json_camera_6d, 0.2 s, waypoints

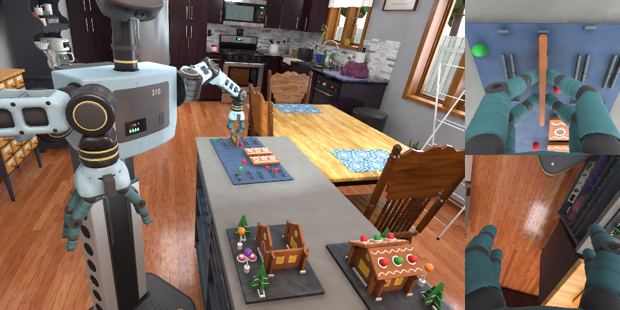R -229 128 531, -8 90 43, 80 -20 57, 112, tips 19 -66 131, 19 66 131, -19 66 131, -19 -66 131. L 14 -122 1602, -8 90 43, 96 -5 28, 2, tips 19 9 131, 19 -9 131, -19 -9 131, -19 9 131. Base. Camera 653, 8 -90 -43
{"right": {"position": [-0.229, 0.128, 0.531], "rotation": [-0.597, -0.390, 0.701, 0.798, -0.201, 0.568], "gripper": 0.112, "thumb": [0.019, -0.066, 0.131], "index": [0.019, 0.066, 0.131], "middle": [-0.019, 0.066, 0.131], "ring": [-0.019, -0.066, 0.131]}, "left": {"position": [0.014, -0.122, 1.602], "rotation": [-0.271, -0.436, 0.858, 0.959, -0.047, 0.279], "gripper": 0.002, "thumb": [0.019, 0.009, 0.131], "index": [0.019, -0.009, 0.131], "middle": [-0.019, -0.009, 0.131], "ring": [-0.019, 0.009, 0.131]}, "base": [0.000, 0.000, 0.000]}

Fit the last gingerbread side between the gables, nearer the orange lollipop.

{"right": {"position": [-0.230, 0.128, 0.531], "rotation": [-0.597, -0.390, 0.701, 0.798, -0.203, 0.567], "gripper": 0.112, "thumb": [0.019, -0.066, 0.131], "index": [0.019, 0.066, 0.131], "middle": [-0.019, 0.066, 0.131], "ring": [-0.019, -0.066, 0.131]}, "left": {"position": [0.014, -0.125, 1.601], "rotation": [-0.271, -0.437, 0.858, 0.959, -0.048, 0.279], "gripper": 0.000, "thumb": [0.019, -0.006, 0.123], "index": [0.019, 0.014, 0.118], "middle": [-0.019, 0.012, 0.119], "ring": [-0.019, -0.012, 0.119]}, "base": [0.000, 0.000, 0.000]}
